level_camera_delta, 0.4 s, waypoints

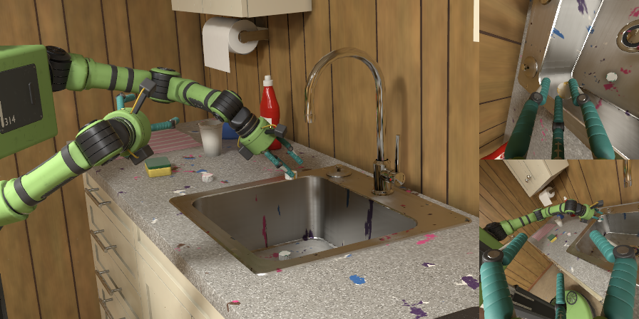R -200 298 1410, 24 7 97, 97 -3 -24, 102. L 95 515 1766, 66 75 10, -24 34 -91, 35. Camera 1478, -2 27 96, 100 7 0

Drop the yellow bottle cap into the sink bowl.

R500500500500500500500 L519596439499510499492
